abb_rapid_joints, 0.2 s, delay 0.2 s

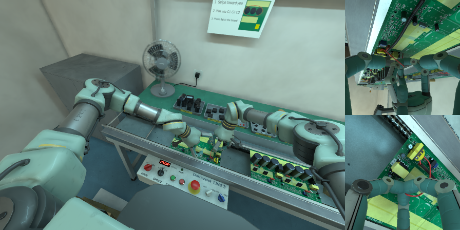R joints 85 6 -116 53 -86 88 92, 543 -11 92, -28 8 -96, -19 97 13, 0, tips 0 -3 134, 5 5 134, -5 5 134. L joints 87 36 -115 110 -133 33 142, 509 59 136, 30 -60 -74, 60 72 -34, 54, tips 0 36 137, 30 -18 137, -30 -18 137. Torso joints 370. Base. Head 22 42. Camera 105 76 684, 68 26 -68, 38 -93 3
T_ROB_R: MoveAbsJ [85.5,5.7,-116.2,53.3,-86.2,87.5,92.4], vmax, fine, tool0;
T_ROB_R: g_MoveTo 0.0;
T_ROB_R: Set_thumb [0.0,-3.4,133.7];
T_ROB_R: Set_index [5.2,4.5,133.6];
T_ROB_R: Set_middle [-4.9,4.8,134.3];
T_ROB_L: MoveAbsJ [86.7,35.5,-114.7,110.4,-133.0,33.3,141.9], vmax, fine, tool0;
T_ROB_L: g_MoveTo 54.4;
T_ROB_L: Set_thumb [0.0,35.5,136.7];
T_ROB_L: Set_index [30.2,-17.7,136.5];
T_ROB_L: Set_middle [-30.2,-17.7,136.5];
Set_torso [369.9];
Set_base [0.0,0.0,0.0];
Set_head [22.1,42.1];

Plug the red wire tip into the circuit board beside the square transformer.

T_ROB_R: MoveAbsJ [85.2,5.5,-116.3,52.4,-86.2,87.7,91.8], vmax, fine, tool0;
T_ROB_R: g_MoveTo 37.3;
T_ROB_R: Set_thumb [0.0,22.6,106.7];
T_ROB_R: Set_index [-25.3,-14.8,92.2];
T_ROB_R: Set_middle [26.0,-15.2,91.7];
T_ROB_L: MoveAbsJ [86.8,35.5,-114.8,110.4,-132.9,33.3,141.8], vmax, fine, tool0;
T_ROB_L: g_MoveTo 54.7;
T_ROB_L: Set_thumb [0.0,35.7,136.4];
T_ROB_L: Set_index [30.3,-18.1,136.6];
T_ROB_L: Set_middle [-30.4,-18.0,136.6];
Set_base [0.0,-0.1,0.0];
Set_head [22.0,42.1];
